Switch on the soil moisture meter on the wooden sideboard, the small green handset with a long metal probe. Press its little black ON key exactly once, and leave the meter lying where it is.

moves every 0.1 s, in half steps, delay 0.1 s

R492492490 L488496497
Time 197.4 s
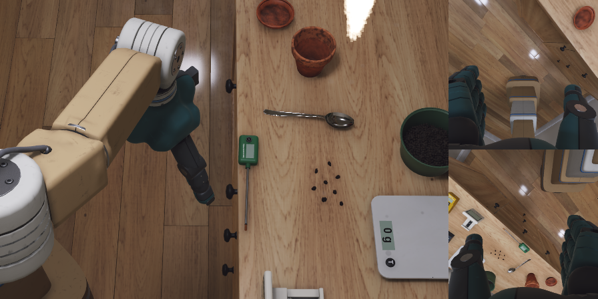C561 R482759395500600501430500571157t500404681i543593684m514593684r486593684l457593684e447663324 L461757538500600500570500429157t500597680i543407683m514407683r486407683l457407683e382697507

Rt500509504i500495502m500495502r500495502l500495502
Rt500546513i500477509m500477509r500477509l500477509
Rt500589510i500449513m500449513r500449513l500449513
Rt500622488i500439511m500439511r500439511l500439511 L484496495
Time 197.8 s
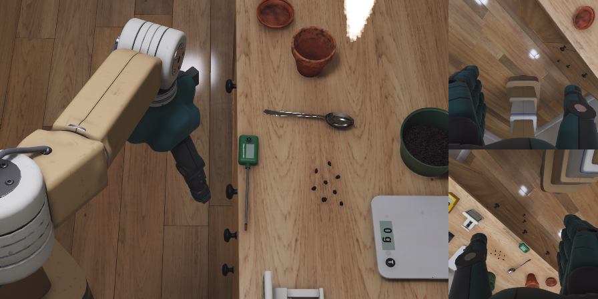C561 R482759394500600500430500571135t500421688i543581689m514581689r486581689l457581689e447663324 L461757538500600500570500429157t500597680i543407683m514407683r486407683l457407683e383695507

Rt500615471i500444504m500444504r500444504l500444504
Ri500466500m500466500r500466500l500466500
Rt500540479i500489499m500489499r500489499l500489499
Rt500518490m500494499r500494499
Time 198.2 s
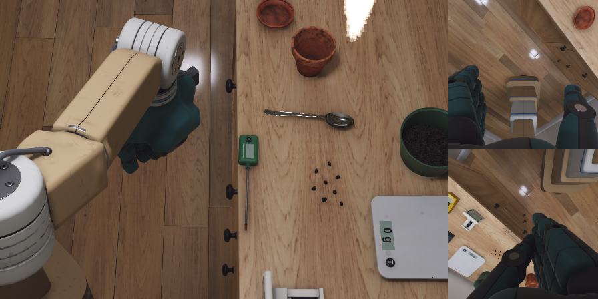C561 R482759395500600500430500571000t500518682i543530698m514530698r486530698l457530697e447663324 L461757538500600500570500429157t500597680i543407683m514407683r486407683l457407683e383695507

Rt500512491i500481490m500484492r500484492l500481490
Rt500496496i500479473m500480474r500480474l500479473
Rt500485497i500478454m500482459r500482459l500478454
Rt500483498i500482454m500482455r500482455l500483454
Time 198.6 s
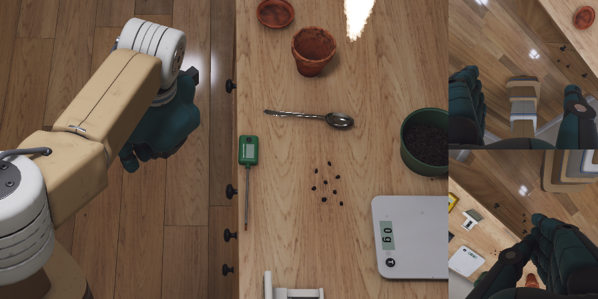C561 R482759395500600500430500571000t500518681i543527689m514527689r486527689l457527688e447663324 L461757538500600500570500429157t500597680i543407683m514407683r486407683l457407683e383695507

Rt500481502i500479462l500480462
Rt500481507i500478472m500483477r500483477l500478472
Rt500482509m500486484r500486484
Rt500482512m500487486r500487486
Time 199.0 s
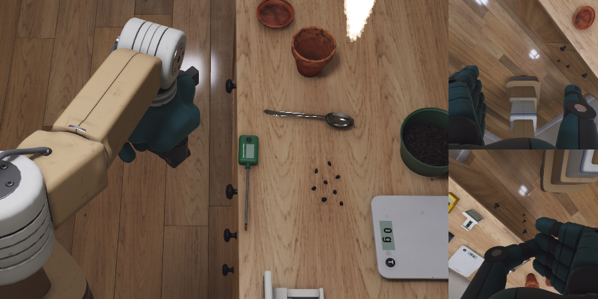C561 R482759395500600500430500571000t500521663i543531665m514531665r486531665l457531665e447663324 L461757538500600500570500429157t500597680i543407683m514407683r486407683l457407683e383695507

R500496493501500498500t500481514m500490488r500490488
R511504498t500479516i500481483m500490489r500490489l500481483
R523514505504500498500t500478516m500491490r500491490
R531524515i500483486m500494492r500494492l500483486
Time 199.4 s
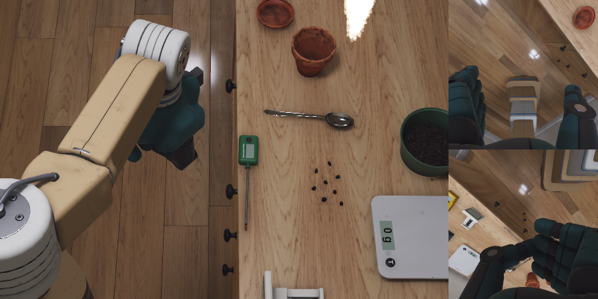C561 R485760395500600502430499571000t500510668i543524657m514524657r486524657l457524657e447674321 L461757538500600500570500429157t500597680i543407683m514407683r486407683l457407683e383695507

R537530528t500490507i500489492m500501498r500501498l500489492
R538538545501500498500t500497503i500492494m500496495r500496495l500492494
R539540558t500501502
R540542568m500497497r500497497
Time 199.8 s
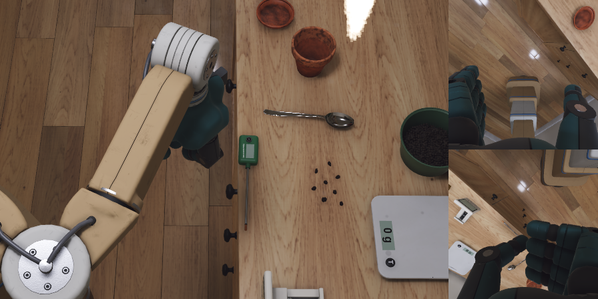C561 R494768403500600504430498571000t500498677i543514648m514514648r486514648l457514648e450709327 L461757538500600500570500429157t500597680i543407683m514407683r486407683l457407683e383695507

R539544572m500499499r500499499
R539548572t500501501m500499499r500499499
R538548574t500501502
R536550573498500499500t500500502
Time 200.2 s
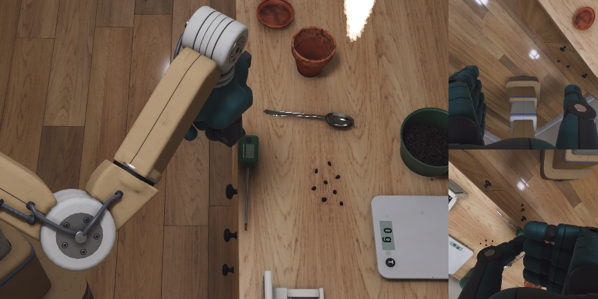C561 R504779418500600503430497571000t500499678i543511645m514511645r486511645l457511645e452734351 L461757538500600500570500429157t500597680i543407683m514407683r486407683l457407683e382696507

R533552571497500498500t500500502
R531558570m500499500r500499500
R527560565498500496500
R522558552t500501501
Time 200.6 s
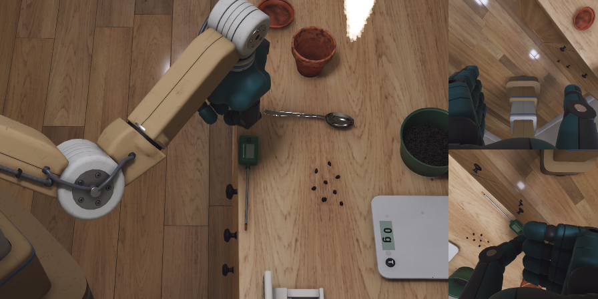C561 R512792433499600501430498572000t500499680i543510645m514510645r486510645l457510645e452743375 L461757538500600500570500429157t500597680i543407683m514407683r486407683l457407683e382696507

R514552537
R508540524t500501500
R505526515499500497500
R501512506
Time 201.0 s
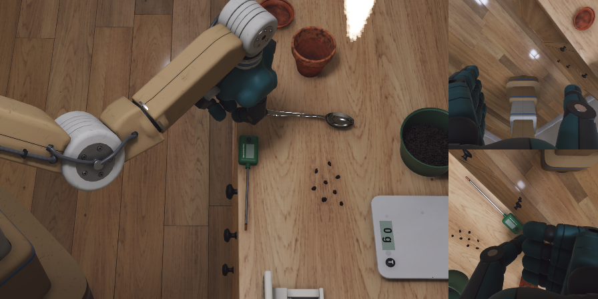C561 R515803441499600500430499572000t500500681i543509645m514509645r486509645l457509645e451745387 L461757538500600500570500429157t500597680i543407683m514407683r486407683l457407683e382696507

hold
hold
hold
L483496494
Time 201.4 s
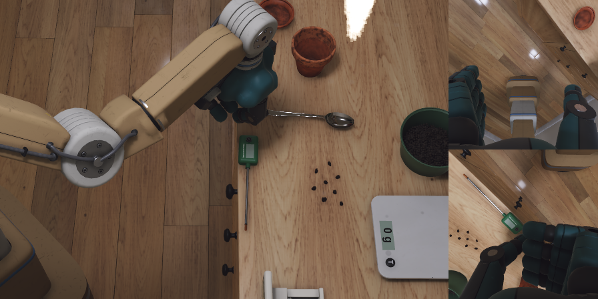C561 R515805441499600500430500571000t500500681i543509645m514509645r486509645l457509645e451745389 L461757538500600500570500429157t500597680i543407683m514407683r486407683l457407683e383696507

R496494500
R494492498
R494492498
hold
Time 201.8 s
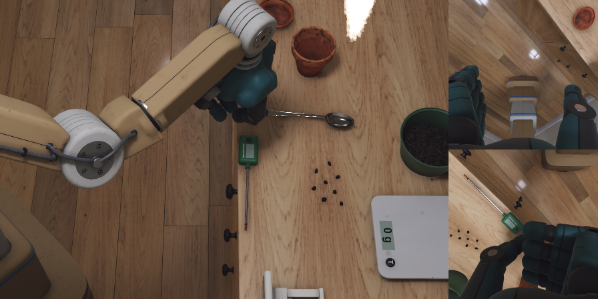C561 R515804441500600500430500572000t500500681i543509645m514509645r486509645l457509645e451746388 L461757538500600500570500429157t500597680i543407683m514407683r486407683l457407683e382696507

R496494500
hold
R497496501
R506508499
R514522497
R519538496
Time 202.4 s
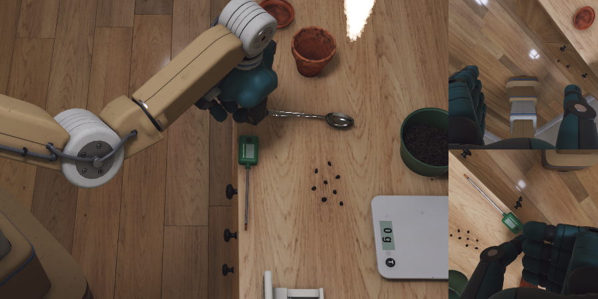C561 R516805441500600500430500572000t500500681i543509645m514509645r486509645l457509645e451745389 L461757538500600500570500429157t500597680i543407683m514407683r486407683l457407683e382696507

R522548495
R516546494
R505536496
R497526498
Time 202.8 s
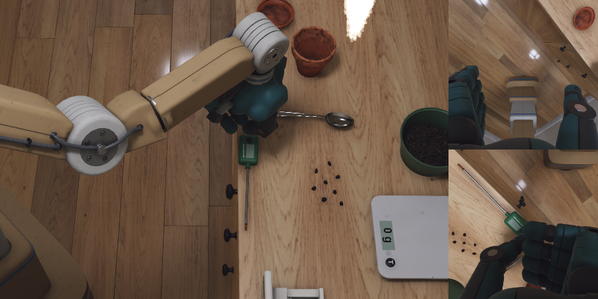C561 R521815440499600500430499572000t500500680i543509645m514509645r486509645l457509645e452743393 L461757538500600500570500429157t500597680i543407683m514407683r486407683l457407683e382697507

R494518498
R496510500
R497508498
R498506499
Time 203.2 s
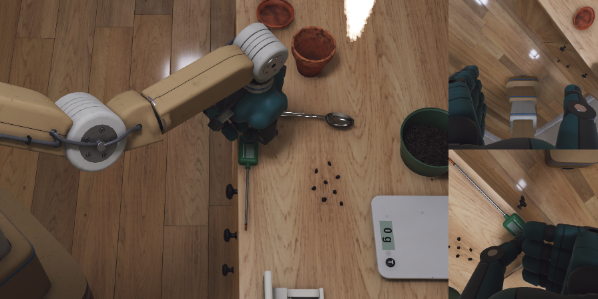C561 R521821440499600500430500571000t500500680i543509645m514509645r486509645l457509645e451744395 L461757538500600500570500429157t500597680i543407683m514407683r486407683l457407683e382697507

R496506500
hold
R493502500
Rt500499501
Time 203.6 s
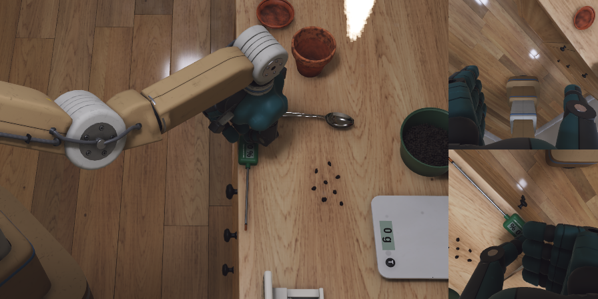C561 R522822440500600500430500571000t500501680i543509645m514509645r486509645l457509645e451744396 L461757538500600500570500429157t500597680i543407683m514407683r486407683l457407683e382696507

hold
R493500500t500498501
R493486500
R493464500
R491432499t500498501
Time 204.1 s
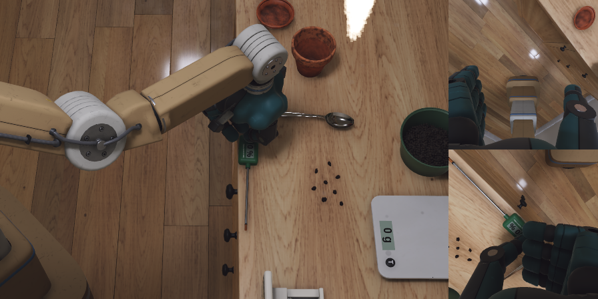C561 R521821440500600500430500571000t500500680i543509645m514509645r486509645l457509645e451744395 L461757538500600500570500429157t500597680i543407683m514407683r486407683l457407683e382696507

R485406498t500500501
R476396497
R471394498t500501500
R469410500
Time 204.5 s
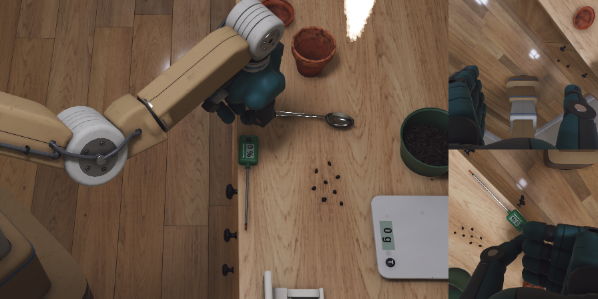C561 R518801440501600500430500571000t500500681i543509645m514509645r486509645l457509645e452744389 L461757538500600500570500429157t500597680i543407683m514407683r486407683l457407683e382696507

R474430500
R483458501
hold
R496494500
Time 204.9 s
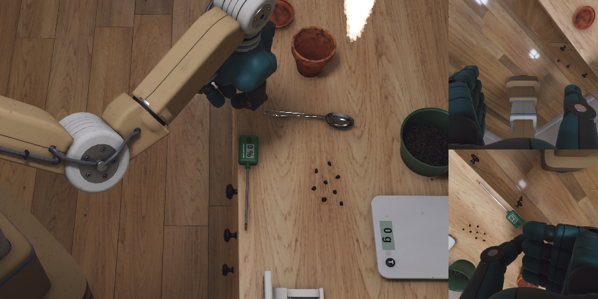C561 R514790440500600500430500572000t500500681i543509645m514509645r486509645l457509645e453742385 L461757538500600500570500429157t500597680i543407683m514407683r486407683l457407683e382696507

hold
hold
Rt500491504i500504508m500504508r500504508l500504508
Rt500462510i500526530m500526530r500526530l500526530
Rt500437510i500559540m500559540r500559540l500559540 L483496494
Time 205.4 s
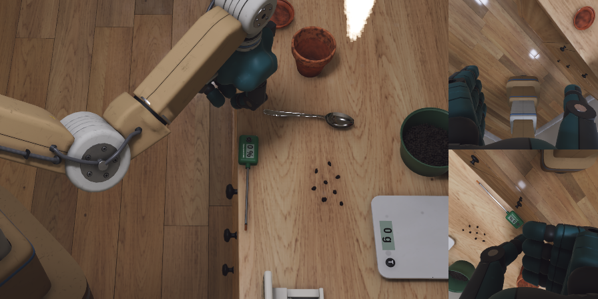C561 R514790440500600500430500572000t500499681i543510646m514510646r486510646l457510646e454742385 L461757538500600500570500429157t500597680i543407683m514407683r486407683l457407683e382696507

Rt500419499i500570530m500570530r500570530l500570530
Ri500560511m500560511r500560511l500560511
Rt500452489
Rt500470491
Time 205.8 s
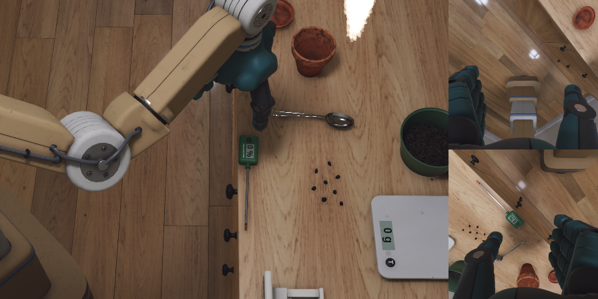C561 R514790440499600500430500572118t500433690i543577686m514577686r486577686l457577686e454742385 L461757538500600500570500429157t500597680i543407683m514407683r486407683l457407683e382697507

Ri500507499m500507499r500507499l500507499
hold
hold
hold
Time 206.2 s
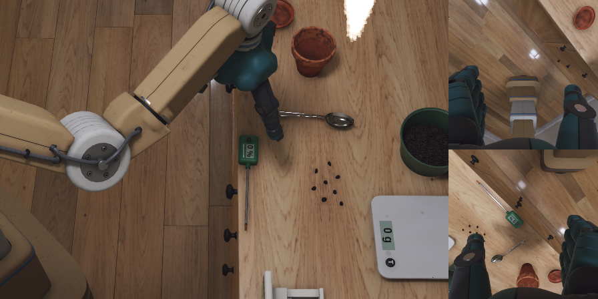C561 R514790440500600500430500572157t500405681i543593684m514593684r486593684l457593684e454742385 L461757538500600500570500429157t500597680i543407683m514407683r486407683l457407683e382697507

hold
hold
hold
hold
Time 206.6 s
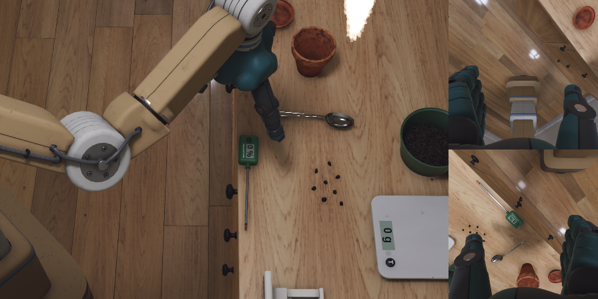C561 R514790440500600500430500572157t500404681i543594684m514594684r486594684l457594684e454742385 L461757538500600500570500429157t500597680i543407683m514407683r486407683l457407683e382697507

hold
hold
hold
hold
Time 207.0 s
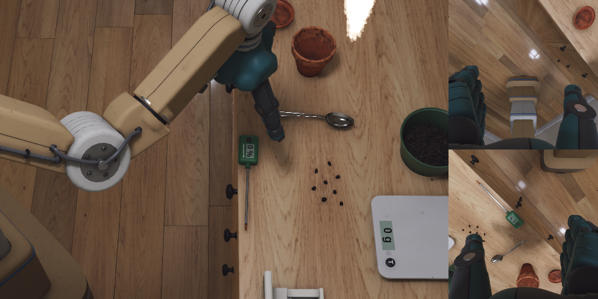C561 R514790440500600500430500572157t500404681i543594684m514594684r486594684l457594684e454742385 L461757538500600500570500429157t500597680i543407683m514407683r486407683l457407683e382697507

done
